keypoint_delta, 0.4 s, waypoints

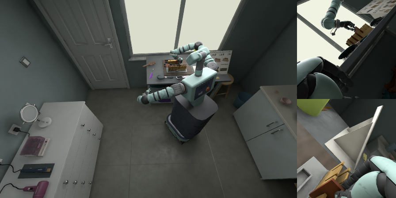R 373 1101 1315, 8 100 -3, 100 -8 -1, 0, tips 13 32 104, 14 45 106, 5 38 52. L -31 1290 1003, 32 71 62, -44 69 -57, 18, tips 13 -24 105, 18 -55 105, 3 -55 106. Base. Camera 1996, -3 82 57, 100 4 0

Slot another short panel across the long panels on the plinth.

R500526500495500500504499500t501508497i501492497m500500501 L500500500498503498502497503t500500500i500499500m500500500 B500500500
